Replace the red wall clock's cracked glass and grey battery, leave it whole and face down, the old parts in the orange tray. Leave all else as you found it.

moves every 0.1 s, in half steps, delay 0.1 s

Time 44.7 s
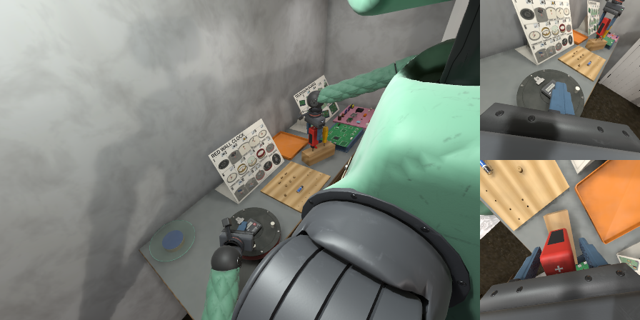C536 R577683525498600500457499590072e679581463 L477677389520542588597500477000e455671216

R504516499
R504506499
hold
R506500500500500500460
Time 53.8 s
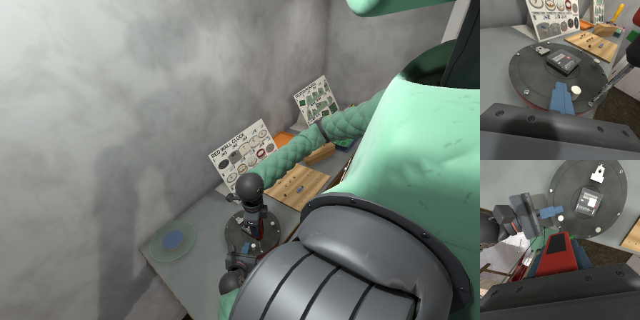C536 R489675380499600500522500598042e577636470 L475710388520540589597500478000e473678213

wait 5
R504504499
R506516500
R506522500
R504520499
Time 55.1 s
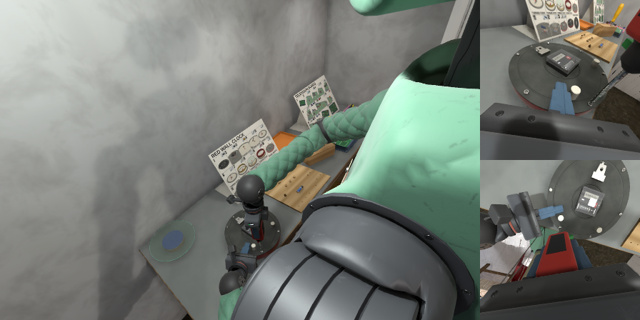C536 R489677379499600500522500598042e578637469 L475710388520540589597500478000e473678214

hold
hold
R504508502
R504506502
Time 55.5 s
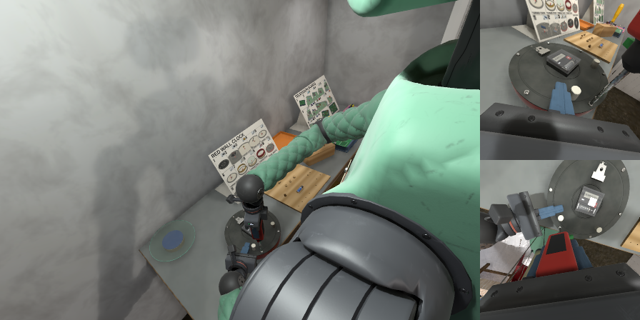C536 R489677379500600500522500598042e578637469 L475710388520540589597500478000e473678214

hold
hold
hold
hold
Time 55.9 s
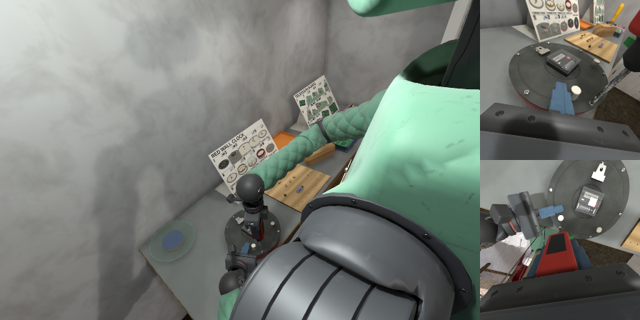C536 R489677380500600500522500598042e578637469 L475710388520540589597500478000e473678214

R503508500
hold
R503508500
hold
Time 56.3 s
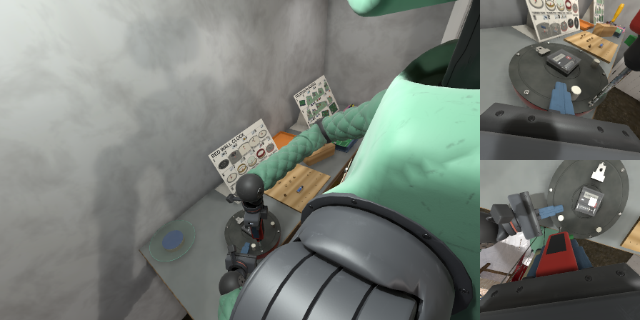C536 R489676380500600500522500598042e578637469 L475710388520540589597500478000e473678214

R506508500
R506508500
R503508500
R503508500
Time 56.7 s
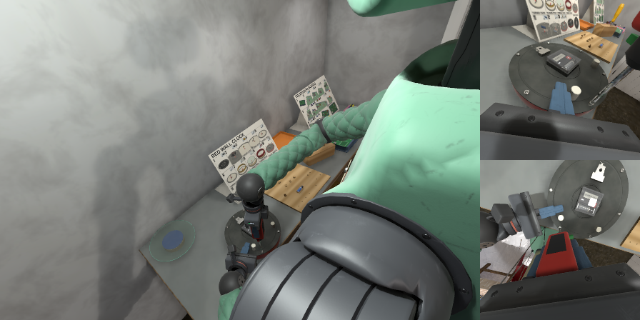C536 R489676380499600500522500598042e578637470 L475710388520540589597500478000e473678214

hold
hold
R504508502
hold
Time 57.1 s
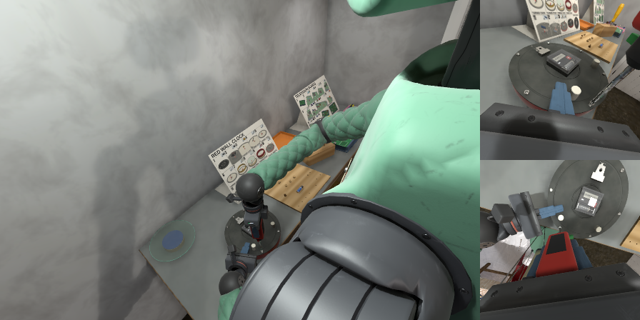C536 R489676380500600500522500598042e578637470 L475710388520540589597500478000e473678214

hold
hold
hold
R504490502
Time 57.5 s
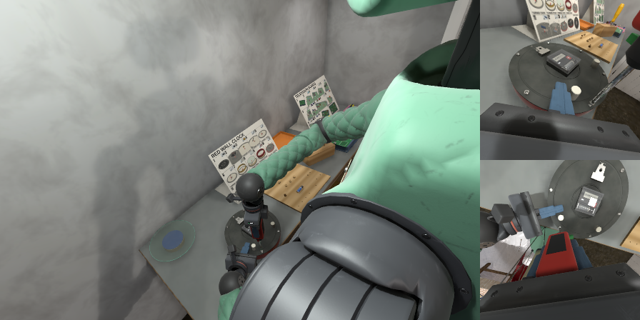C536 R489676380500600500522500598042e578637470 L475710388520540589597500478000e473678214

R512476505
R537476521
R562486538
R574494558
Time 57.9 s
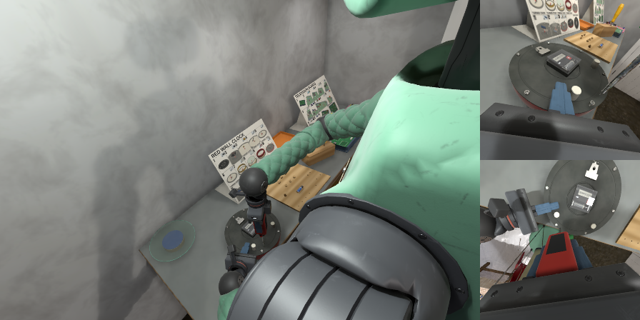C536 R496672384499600500522500598042e586633473 L475710388521540589597500477000e474678214

R570498569
R553500570
R534504563e554460519
R518514542
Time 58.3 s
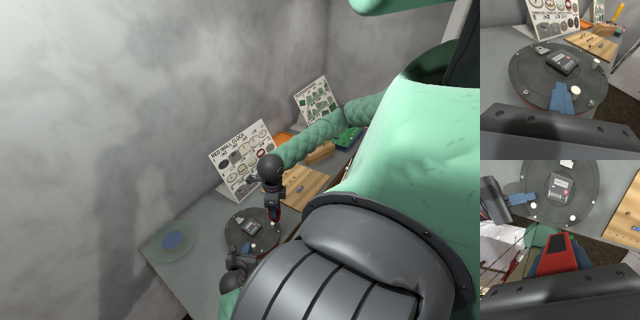C536 R508672398499600500522500598042e607624478 L476710388520540589597500478000e473678213

R509522519
R505516506
hold
hold
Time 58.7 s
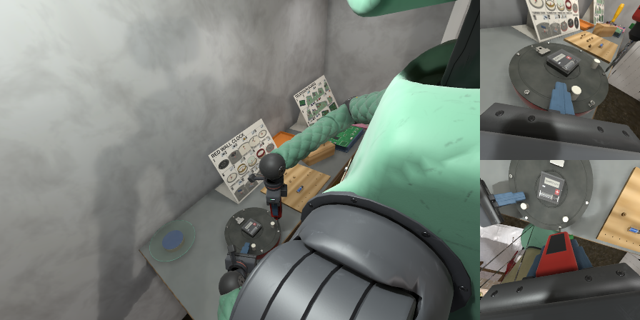C536 R509676401500600500522500598042e610623478 L475710388521540589597500478000e473678213

R503498500
hold
hold
hold
R503500500
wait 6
R501504502
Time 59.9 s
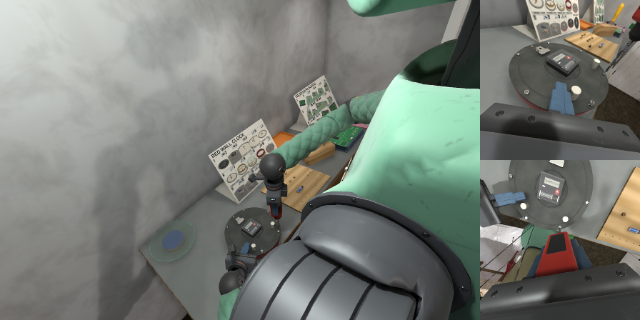C536 R509676401500600500522500598042e610623478 L475710388520540589597500478000e473678213

R501514502
R503520500500502500500
R503520500
hold
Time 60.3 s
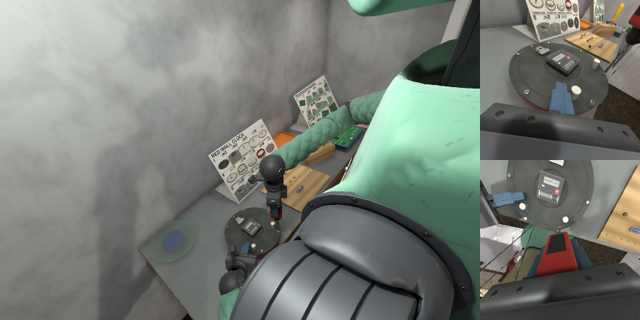C536 R509677401500600500523500597042e610624478 L475710388520540589597500478000e473678213

R503514503
R503510503
hold
R503508500
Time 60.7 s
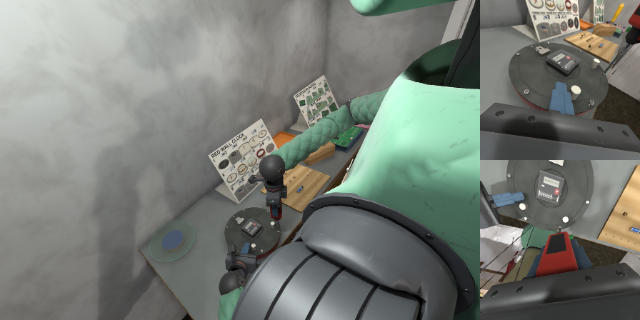C536 R509677401500600500523500597042e610624478 L475710388520540589597500478000e473678214

hold
hold
R504508502
R504508502
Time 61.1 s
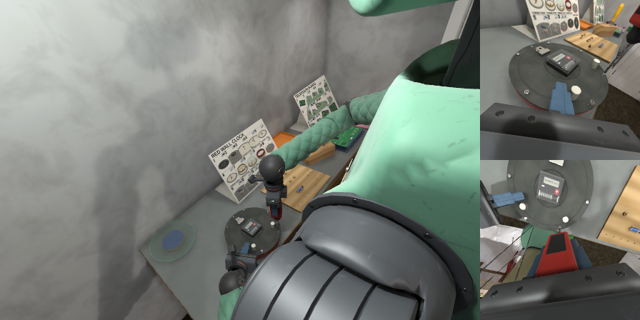C536 R509677401500600500523500597042e610624478 L475710388520540589597500478000e473678213

hold
R503508500
hold
hold
